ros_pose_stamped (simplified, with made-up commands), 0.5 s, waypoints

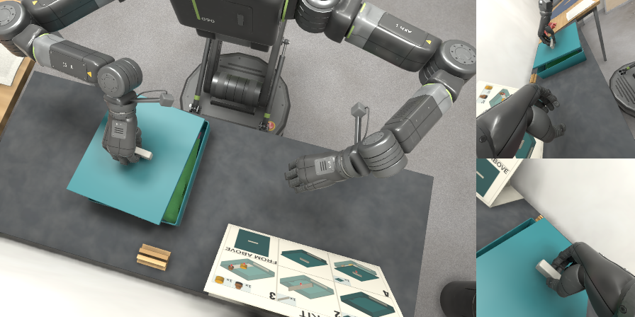R 481 -129 114, 3 -3 -100, 100 7 3, 12, tips 16 30 124, 21 58 126, 4 56 126, -13 53 122, -27 53 110. L 429 301 153, 0 0 -100, -34 94 0, 35, tips 15 -22 124, 21 -72 125, 4 -72 125, -13 -72 122, -28 -74 110. Base. Camera 649 187 982, -25 -6 -97, -26 96 0
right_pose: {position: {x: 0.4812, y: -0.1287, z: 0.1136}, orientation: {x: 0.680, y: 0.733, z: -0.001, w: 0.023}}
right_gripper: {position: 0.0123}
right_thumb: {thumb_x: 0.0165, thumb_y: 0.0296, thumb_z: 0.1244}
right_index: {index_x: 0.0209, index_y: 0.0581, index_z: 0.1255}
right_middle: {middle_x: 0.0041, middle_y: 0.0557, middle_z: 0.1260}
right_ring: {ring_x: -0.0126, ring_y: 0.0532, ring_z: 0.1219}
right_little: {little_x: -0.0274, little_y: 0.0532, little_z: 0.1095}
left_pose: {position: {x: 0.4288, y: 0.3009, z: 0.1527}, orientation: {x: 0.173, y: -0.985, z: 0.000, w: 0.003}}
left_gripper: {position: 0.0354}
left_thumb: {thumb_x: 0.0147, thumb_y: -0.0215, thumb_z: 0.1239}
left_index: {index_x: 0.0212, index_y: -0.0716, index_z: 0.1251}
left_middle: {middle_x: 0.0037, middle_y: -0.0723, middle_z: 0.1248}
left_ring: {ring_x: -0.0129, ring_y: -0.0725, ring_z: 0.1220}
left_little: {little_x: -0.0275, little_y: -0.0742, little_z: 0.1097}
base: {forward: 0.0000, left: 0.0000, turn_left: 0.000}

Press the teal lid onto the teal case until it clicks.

right_pose: {position: {x: 0.4795, y: -0.0936, z: 0.1118}, orientation: {x: 0.680, y: 0.733, z: 0.000, w: 0.022}}
right_gripper: {position: 0.0004}
right_thumb: {thumb_x: 0.0141, thumb_y: 0.0518, thumb_z: 0.1165}
right_index: {index_x: 0.0203, index_y: 0.0456, index_z: 0.1207}
right_middle: {middle_x: 0.0046, middle_y: 0.0485, middle_z: 0.1228}
right_ring: {ring_x: -0.0121, ring_y: 0.0501, ring_z: 0.1206}
right_little: {little_x: -0.0273, little_y: 0.0538, little_z: 0.1095}
left_pose: {position: {x: 0.4280, y: 0.3006, z: 0.1523}, orientation: {x: 0.173, y: -0.985, z: 0.000, w: 0.002}}
left_gripper: {position: 0.0355}
left_thumb: {thumb_x: 0.0148, thumb_y: -0.0214, thumb_z: 0.1240}
left_index: {index_x: 0.0212, index_y: -0.0717, index_z: 0.1251}
left_middle: {middle_x: 0.0037, middle_y: -0.0724, middle_z: 0.1247}
left_ring: {ring_x: -0.0128, ring_y: -0.0725, ring_z: 0.1220}
left_little: {little_x: -0.0275, little_y: -0.0744, little_z: 0.1097}
